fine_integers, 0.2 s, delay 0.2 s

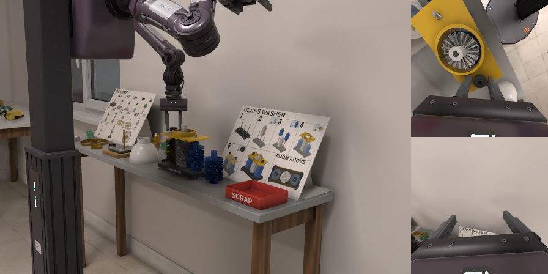R 474 -282 1357, 92 23 -32, 26 -96 5, 110. L 445 126 911, 0 0 -100, -81 59 0, 38. Base. Camera -641 -1403 1221, 62 76 -18, 77 -63 1
47450,-28162,135731,-24399,-3682,-17558,11000,44543,12610,91059,-14197,28009,37,3794,0,0,0

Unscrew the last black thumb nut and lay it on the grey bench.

47425,-28157,135737,-24394,-3694,-17575,11000,44483,12641,91012,-14183,28020,63,1794,0,-2,0
